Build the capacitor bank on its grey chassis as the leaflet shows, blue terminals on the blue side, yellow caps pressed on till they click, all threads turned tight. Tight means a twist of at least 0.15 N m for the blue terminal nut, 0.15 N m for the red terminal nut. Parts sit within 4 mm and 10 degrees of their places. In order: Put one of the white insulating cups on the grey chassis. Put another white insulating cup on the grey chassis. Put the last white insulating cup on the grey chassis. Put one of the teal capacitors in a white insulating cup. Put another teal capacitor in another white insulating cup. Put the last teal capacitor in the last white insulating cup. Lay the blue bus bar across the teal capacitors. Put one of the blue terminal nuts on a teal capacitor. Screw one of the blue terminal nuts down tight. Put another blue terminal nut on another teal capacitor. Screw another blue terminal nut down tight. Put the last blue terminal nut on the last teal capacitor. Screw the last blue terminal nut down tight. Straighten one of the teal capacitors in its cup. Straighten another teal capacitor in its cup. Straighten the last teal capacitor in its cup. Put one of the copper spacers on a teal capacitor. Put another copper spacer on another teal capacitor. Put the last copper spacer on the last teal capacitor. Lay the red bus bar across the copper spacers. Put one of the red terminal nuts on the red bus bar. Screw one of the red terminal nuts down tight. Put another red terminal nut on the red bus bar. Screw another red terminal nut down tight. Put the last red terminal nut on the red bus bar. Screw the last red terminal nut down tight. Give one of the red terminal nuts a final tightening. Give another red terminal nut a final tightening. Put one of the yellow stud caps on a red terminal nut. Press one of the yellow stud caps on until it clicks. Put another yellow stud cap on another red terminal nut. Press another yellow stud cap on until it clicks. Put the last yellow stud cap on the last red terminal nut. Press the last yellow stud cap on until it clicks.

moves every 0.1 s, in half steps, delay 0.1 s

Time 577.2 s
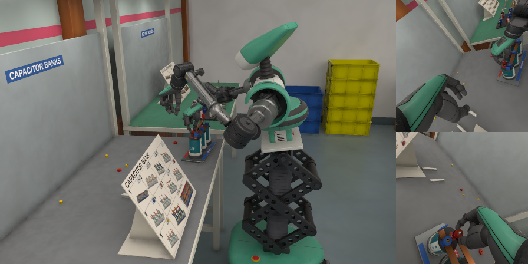C521 R490659670500600500403500475002t505534625i525558626m507544570r490541562l479540556e536637755 L471615608500600500564500423020t515471624i524435625m506436625r490460566l479461559e535613541

Rt511511496i494490495
Rt511512496i495489496
Rt510513496i497488496
hold
Rt503499500i498501500
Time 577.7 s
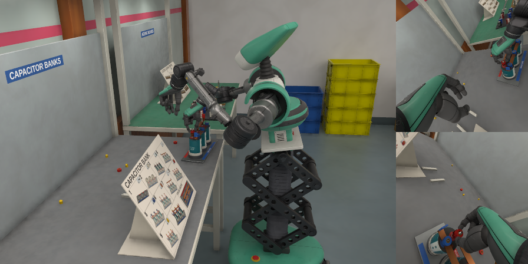C521 R490659670500600500403500475007t514531625i517562626m507544570r490541562l479540556e536637755 L471615608500600500564500423020t515471624i524435625m506436625r490460566l479461559e535613541

Rt502496500i498504500
Rt501496500i498504500
Rt497497499i503503499
Rt490500500i509500500
Rt486504500i513496500
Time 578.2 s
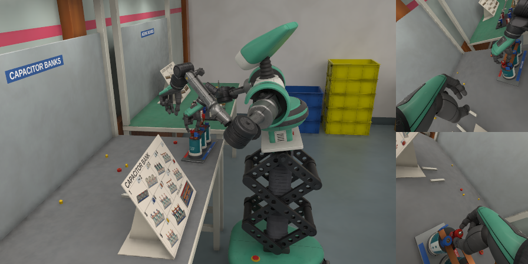C521 R490659670500600500403500475013t515526625i517566626m507544570r490541562l479540556e536637755 L471615608500600500564500423020t515471624i524435625m506436625r490460566l479461559e535613541

Rt487507500i512493500
Rt494508499i505492499
Rt503510499i498490498
Rt509512499i493488497
Rt511508500
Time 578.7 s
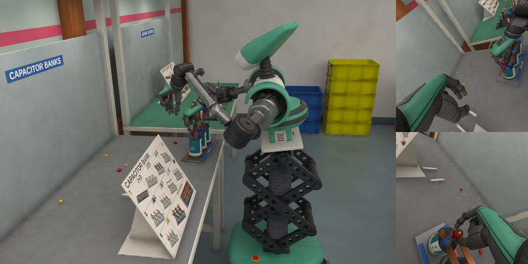C521 R490659670500600500403500475000t502535624i529557625m507544570r490541562l479540556e536637755 L471615608500600500564500423020t515471624i524435625m506436625r490460566l479461559e535613541

Rt511507499
Ri496492497
Rt511508498i495492496
Rt511509497i494491496
Rt511510497i494491496
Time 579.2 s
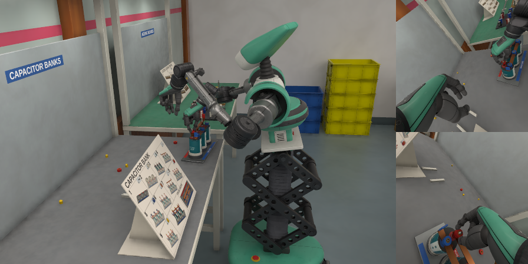C521 R490659670500600500403500475002t506534625i525558626m507544570r490541562l479540556e536637755 L471615608500600500564500423020t515471624i524435625m506436625r490460566l479461559e535613541

Rt511511496i495490496
Rt510513496i496489496
hold
Rt504500500i498500500
Rt502498499i499503500
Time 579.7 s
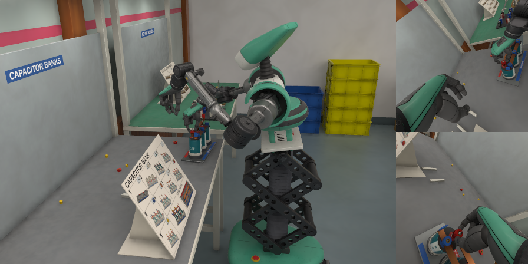C521 R490659670500600500403500475007t515531625i516562626m507544570r490541562l479540556e536637755 L471615608500600500564500423020t515471624i524435625m506436625r490460566l479461559e535613541

Rt501496500i499504500
Rt499497500i501503500
R500500500t493498500i506501500
Rt487502500i511498500
Rt486506500i513494500
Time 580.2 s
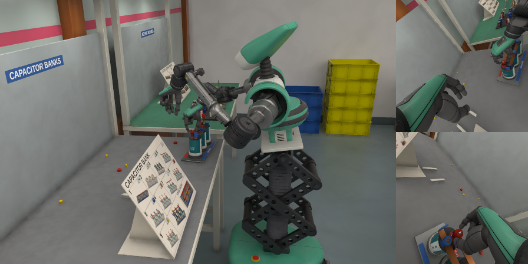C521 R490659670500600500403500475013t514527625i517566626m507544570r490541562l479540556e536637755 L471615608500600500564500423020t515471624i524435625m506436625r490460566l479461559e535613541

Rt491508500i508493500
Rt500510499i501491498
Rt507512499i495489497
Rt510512498i494488496
Rt511507499i495492497
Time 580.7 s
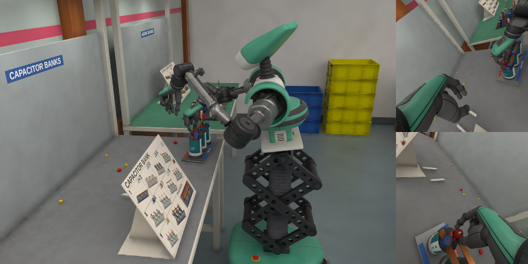C521 R490659670500600500403500475000t502536625i528556625m507544570r490541562l479540556e536637755 L471615608500600500564500423020t515471624i524435625m506436625r490460566l479461559e535613541

Rt511507499
Rt511507499i495492497
Rt511509497i494491496
Rt511510497i494491496
Rt512511496i495490496
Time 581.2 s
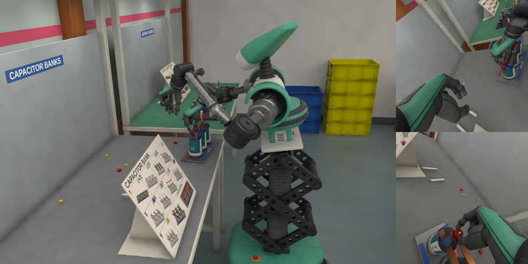C521 R490659670500600500403500475004t507533625i523559626m507544570r490541562l479540556e536637755 L471615608500600500564500423020t515471624i524435625m506436625r490460566l479461559e535613541

Rt511512496i496489496
hold
Rt508514496i499488496
Rt503499500i499502500
Rt502496499i499505500
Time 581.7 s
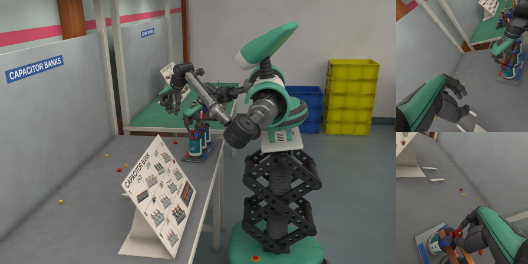C521 R490659670500600500403500475008t516530625i516562626m507544570r490541562l479540556e536637755 L471615608500600500564500423020t515471624i524435625m506436625r490460566l479461559e535613541

Rt500496500
Rt495497500i503502500
Rt489501500i509499500
Rt486505500i513495500
Rt488507500i511494500
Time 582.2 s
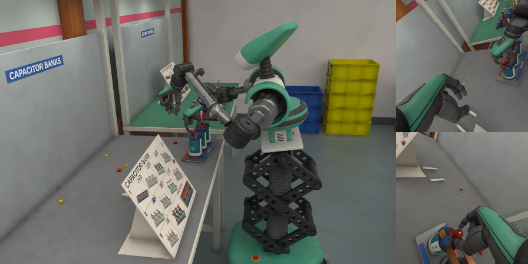C521 R490659670500600500403500475013t511526625i520566626m507544570r490541562l479540556e536637755 L471615608500600500564500423020t515471624i524435625m506436625r490460566l479461559e535613541

Rt496509499i504493499
Rt505511499i497490498
Rt510513498i494487496
Rt511508500i495491498
Rt511507499i495492497
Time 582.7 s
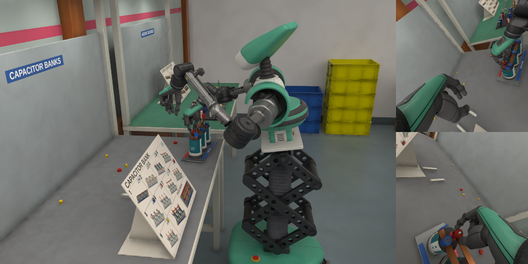C521 R490659670500600500403500475000t503536624i528556625m507544570r490541562l479540556e536637755 L471615608500600500564500423020t515471624i524435625m506436625r490460566l479461559e535613541

Ri495492497
Rt511508498i495492496
Rt511509497i494491496
Rt512510497i494491496
Rt511511496i495490496
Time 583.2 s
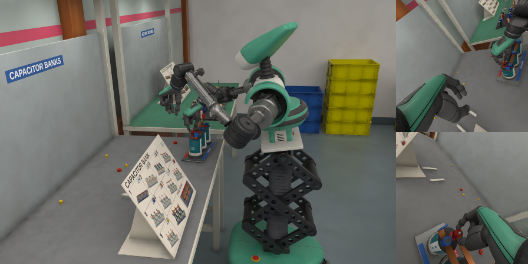C521 R490659670500600500403500475005t508532625i522560626m507544570r490541562l479540556e536637755 L471615608500600500564500423020t515471624i524435625m506436625r490460566l479461559e535613541

Rt510513496i496488496
hold
Rt503500500i498501500
Rt502497500i500503500
Rt502496500i500505500
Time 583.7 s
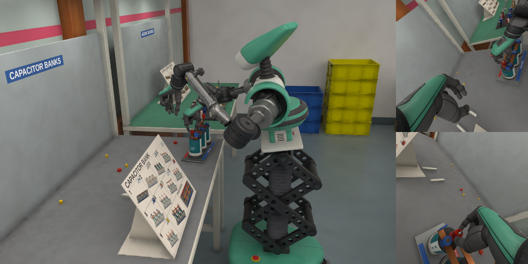C521 R490659670500600500403500475008t516530625i515562626m507544570r490541562l479540556e536637755 L471615608500600500564500423020t515471624i524435625m506436625r490460566l479461559e535613541

Rt498497499i502503499
Rt491499500i507501500
Rt486503500i512497500
Rt486507500i512494500
Rt493508499i507492499
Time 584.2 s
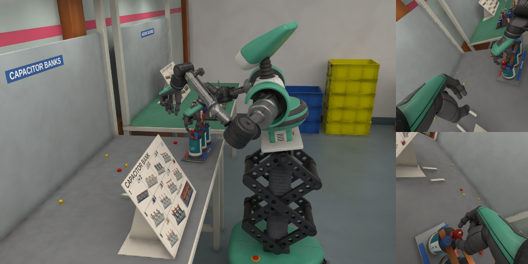C521 R490659670500600500403500475011t505528625i525564626m507544570r490541562l479540556e536637755 L471615608500600500564500423020t515471624i524435625m506436625r490460566l479461559e535613541

Rt502510499i499491498
Rt508512499i494488498
Rt510512499i494488497
Rt511507499i496492497
Ri495492497
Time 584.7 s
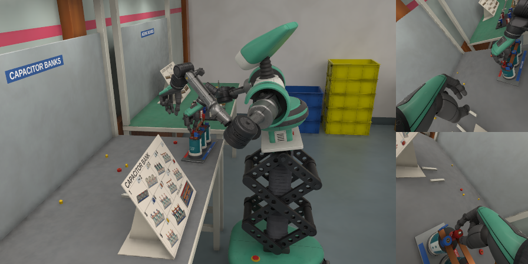C521 R490659670500600500403500475000t503536625i527556626m507544570r490541562l479540556e536637755 L471615608500600500564500423020t515471624i524435625m506436625r490460566l479461559e535613541

Rt512507498i495492496
Ri494491496
Rt511510497
Rt511511496i495490496
Rt511512496i496489496
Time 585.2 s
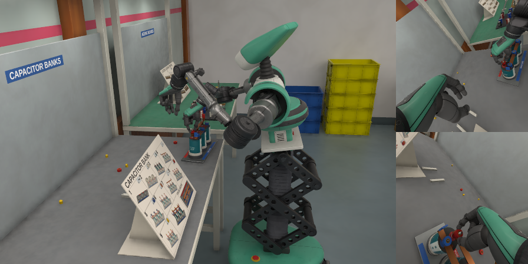C521 R490659670500600500403500475005t508532625i522560626m507544570r490541562l479540556e536637755 L471615608500600500564500423020t515471624i524435625m506436625r490460566l479461559e535613541

Rt510513496i497488496
Ri499488496
Rt503499500i498502500
Rt502496500i499505500
Rt500496500
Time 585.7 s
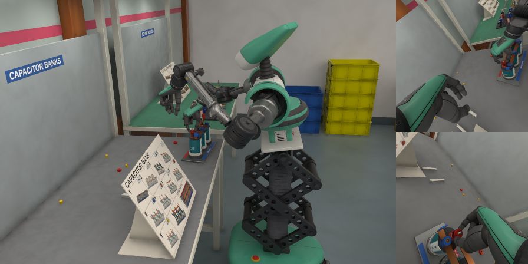C521 R490659670500600500403500475008t516530625i516562626m507544570r490541562l479540556e536637755 L471615608500600500564500423020t515471624i524435625m506436625r490460566l479461559e535613541

Rt494498500i505502500
R500500500t488502500i511499500
Rt485506500i513495500
Rt490507499i509493499
Rt498509499i502492499
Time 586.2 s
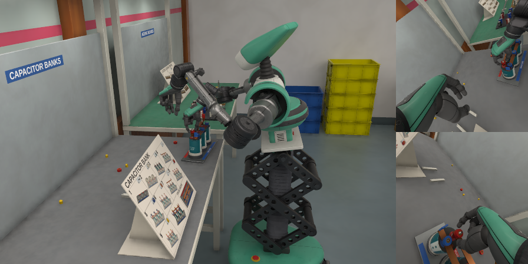C521 R490659670500600500403500475010t505529625i526564626m507544570r490541562l479540556e536637755 L471615608500600500564500423020t515471624i524435625m506436625r490460566l479461559e535613541

Rt506511499i496489498
Rt510512499i494488497
Rt511508499i495491497
Rt511507499i495492497
hold
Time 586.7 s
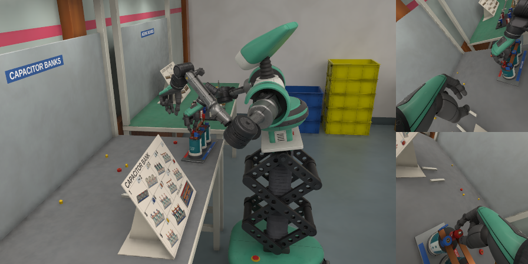C521 R490659670500600500403500475000t503536625i527556626m507544570r490541562l479540556e536637755 L471615608500600500564500423020t515471624i524435625m506436625r490460566l479461559e535613541

Rt511509498i495492496
Rt511510497i494491496
Rt512510496
Rt511512496i495489496
Rt510513496
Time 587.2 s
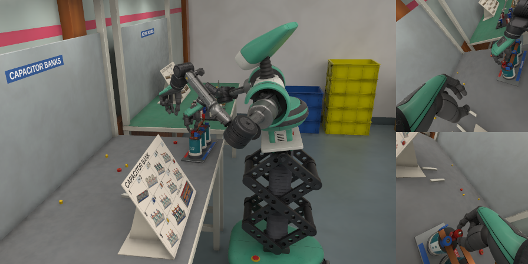C521 R490659670500600500403500475005t509532625i521560626m507544570r490541562l479540556e536637755 L471615608500600500564500423020t515471624i524435625m506436625r490460566l479461559e535613541

Ri498488496
Rt504500500i498501500
Rt502497500i498504500
Rt501496500i499505500
Rt497497499i503503499
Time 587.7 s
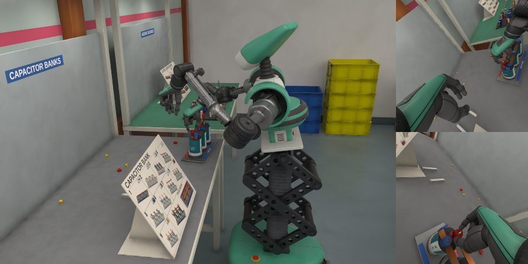C521 R490659670500600500403500475011t517528625i515564626m507544570r490541562l479540556e536637755 L471615608500600500564500423020t515471624i524435625m506436625r490460566l479461559e535613541

Rt491500499i509500499
Rt486504500i513496500
Rt487507500i512494500
Rt494508500i505493500
Rt503510499i498490498
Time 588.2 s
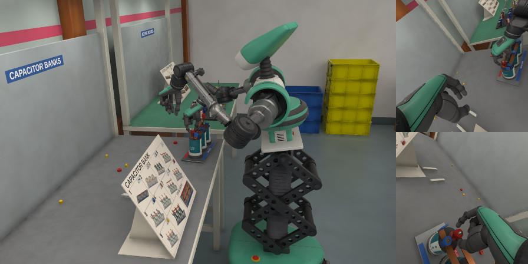C521 R490659670500600500403500475006t501531625i530561626m507544570r490541562l479540556e536637755 L471615608500600500564500423020t515471624i524435625m506436625r490460566l479461559e535613541

Rt509512499i493487497
Rt511508499
Rt511507499i495492497
hold
Rt511509498i495492496
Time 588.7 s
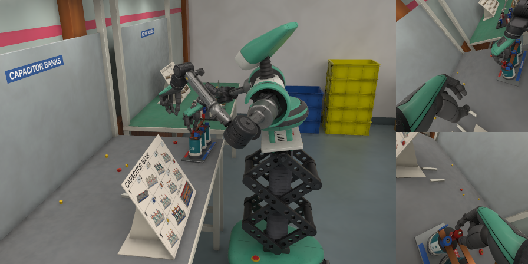C521 R490659670500600500403500475001t504535625i526557626m507544570r490541562l479540556e536637755 L471615608500600500564500423020t515471624i524435625m506436625r490460566l479461559e535613541

Rt511510497i495491496
Rt511510497i494491496
Rt511511496i495490496
Rt510513496i496489496
Rt509514496
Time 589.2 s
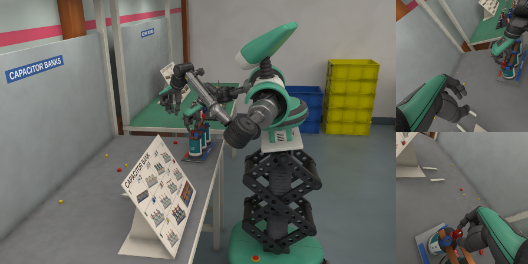C521 R490659670500600500403500475007t512531625i518561626m507544570r490541562l479540556e536637755 L471615608500600500564500423020t515471624i524435625m506436625r490460566l479461559e535613541

Rt504500499i498501500
Rt502498499i498503500
Rt502496500i499505500
Rt499497500i501503500
Rt493499500i506501500
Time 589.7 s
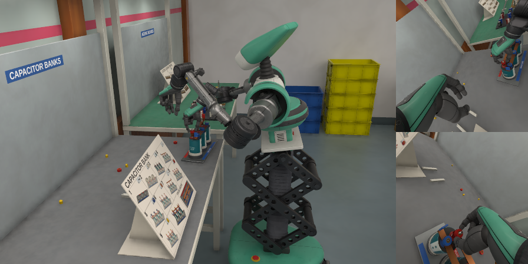C521 R490659670500600500403500475012t517527625i515565626m507544570r490541562l479540556e536637755 L471615608500600500564500423020t515471624i524435625m506436625r490460566l479461559e535613541

Rt487503500i511497500
Rt486506500i513494500
Rt491507500i508493500
Rt500509500i501492499
Rt507512499i495489497
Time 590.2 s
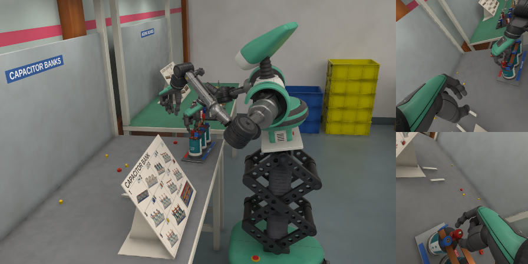C521 R490659670500600500403500475004t501533625i530560626m507544570r490541562l479540556e536637755 L471615608500600500564500423020t515471624i524435625m506436625r490460566l479461559e535613541

Rt510512498i494488496
Rt511507499i495492497
R500500500t511507499i495492497
Ri495492497
Rt511509497i495491496
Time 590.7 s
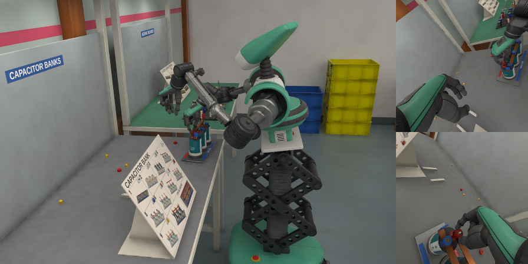C521 R490659670500600500403500475002t505534625i526558626m507544570r490541562l479540556e536637755 L471615608500600500564500423020t515471624i524435625m506436625r490460566l479461559e535613541

Rt512510497i495491496
Rt512511496i495490496
Ri495489496
Rt509513496
hold
